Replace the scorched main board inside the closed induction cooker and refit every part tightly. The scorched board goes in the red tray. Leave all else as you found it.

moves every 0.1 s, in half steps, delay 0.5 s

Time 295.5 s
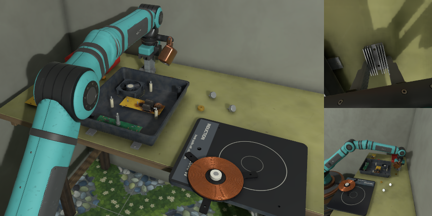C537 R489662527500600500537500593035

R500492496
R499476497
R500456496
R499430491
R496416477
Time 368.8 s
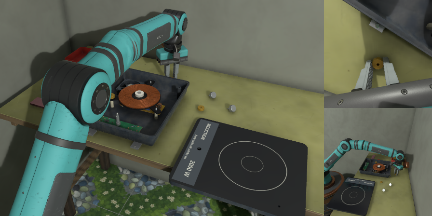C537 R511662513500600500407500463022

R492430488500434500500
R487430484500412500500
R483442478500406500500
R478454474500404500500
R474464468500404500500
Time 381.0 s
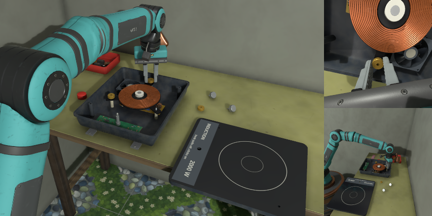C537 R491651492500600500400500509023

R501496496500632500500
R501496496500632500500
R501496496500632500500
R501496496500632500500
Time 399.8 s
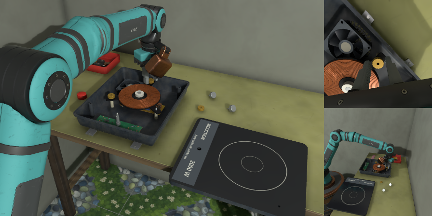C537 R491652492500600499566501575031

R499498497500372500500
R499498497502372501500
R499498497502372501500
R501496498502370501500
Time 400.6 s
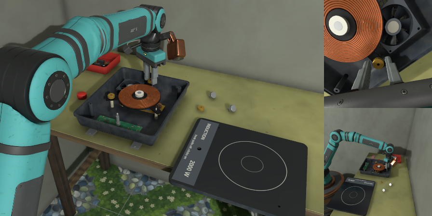C537 R491652492500600499430500571031

hold
hold
R501498498500502500469
hold
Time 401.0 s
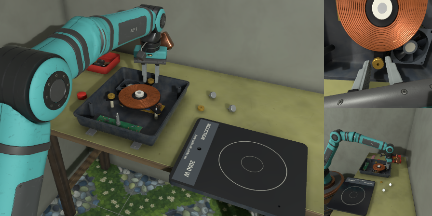C537 R491652492500600499400500498031

hold
hold
hold
R501496498502512501500
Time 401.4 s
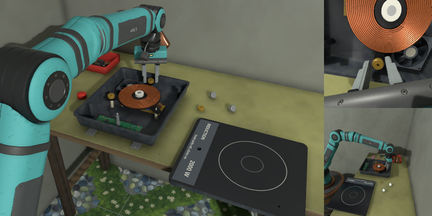C537 R491652492500600499400500495031

R501496498502526501500
R501496498500538500500
R501496498501542498500
R501496498501538498500
R501496498500528500500
R501496498500520500500
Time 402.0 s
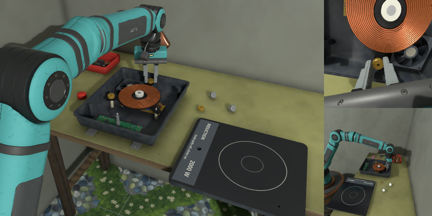C537 R491652492500600500400500498023

R501496498500498500500
hold
hold
hold
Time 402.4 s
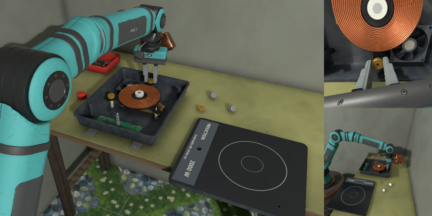C537 R491652492500600500402500521022

hold
R500496496500498500510
hold
hold
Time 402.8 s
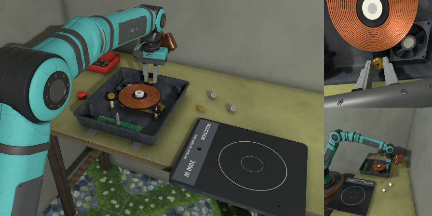C537 R491652492500600500403500523022

R501498498
R501496498
R501482498
R501464496
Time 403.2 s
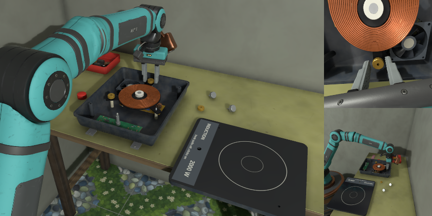C537 R491651492500600500403500523032

R519456486503498499500
R541462473502494501500
R569472457500486500500
R589482445500480500504
R601490437500474500500
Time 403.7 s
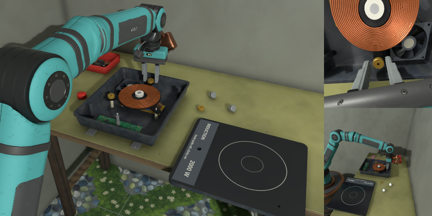C537 R491650492500600499402500522032

R606494435500470500500
R606498435500468500500
R608500434501468498500
R603508436501470498500
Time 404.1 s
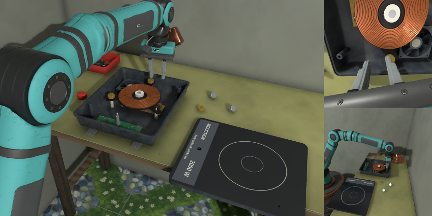C537 R499644487500600500401500517032

R595518439501474498500
R572534454500482500500
R549542470500490500500
R524534484
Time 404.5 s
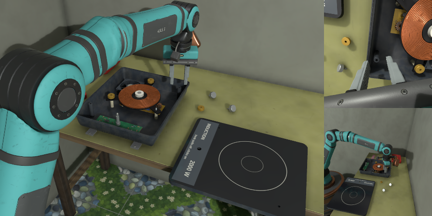C537 R518644476499600500400499499036

hold
hold
hold
hold
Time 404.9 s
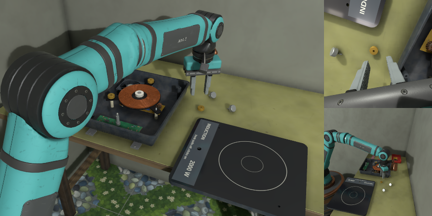C537 R534648466500600501401500484036

hold
hold
hold
R500498500
hold
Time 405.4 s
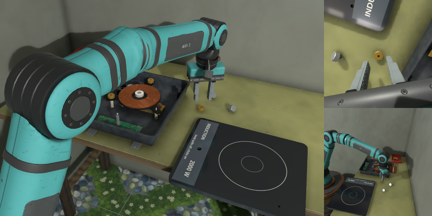C537 R536652465500600500401500483036

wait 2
R499514497
R497530497
R497542497
R497538497
R499530497
R499522497500498500500
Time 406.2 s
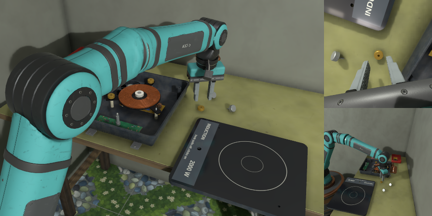C537 R536652465500600500401500483036

hold
R499504497
hold
hold
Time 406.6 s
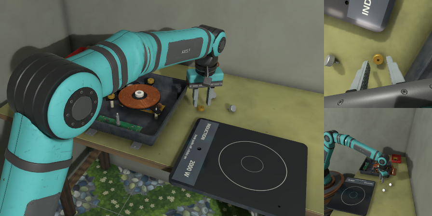C537 R536659465500600500401500483036

R501496498500500500464
hold
hold
hold
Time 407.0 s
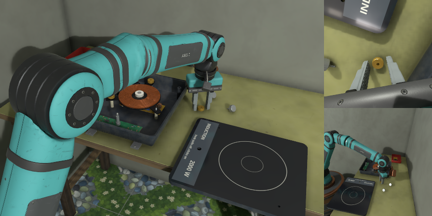C537 R535662465500600500402500482036

R499488497500498500500
R499468497500494500500
R493446495500476500500
R485426494501448498500
R472422489500422500500
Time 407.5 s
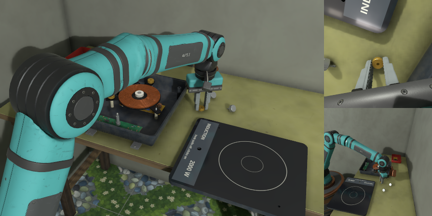C537 R536662465500600500402500482022

R459430484500406500500
R450448480500400500500
R442464477500400500500
R441478476500400500500
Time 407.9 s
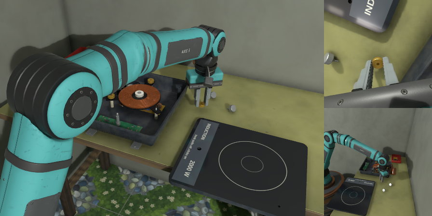C537 R535654464500600500405500469022

R441486476499400502500
R439494475499400502500
R437496475497400501500
R435498474500400500500
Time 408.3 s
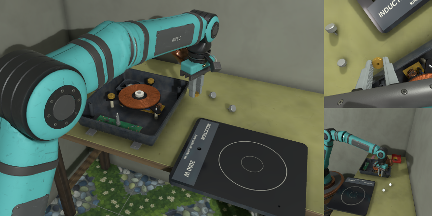C537 R528645462501600500433501425022

R433498473500400500500
R429502472500402500500
R424506470500406500500
R434514471500424500500
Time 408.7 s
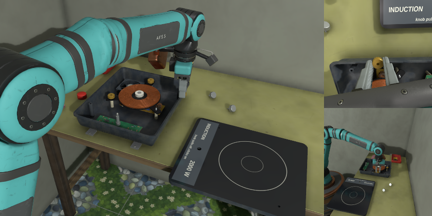C537 R515643458500600500497500400022

R456524480499452502500
R480524490499476502500
hold
hold
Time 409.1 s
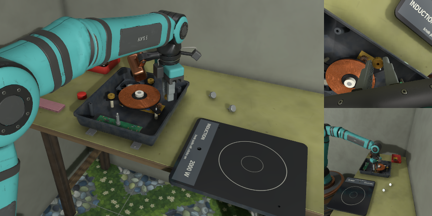C537 R503644453501600500555500417022

R499496497
hold
hold
R499498497
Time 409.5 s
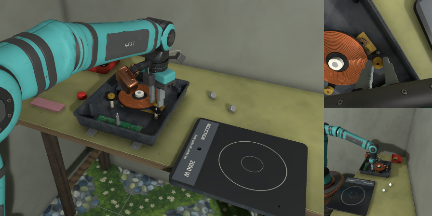C537 R497648451500600500573500431022

R499500497
R499504497
R501508498
R501510498
R501510498
R499508497
hold
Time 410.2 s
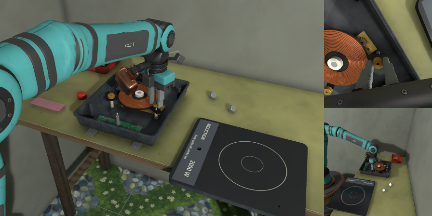C537 R497648451500600500573500431022

R501502498501500498500
R501500498
hold
hold
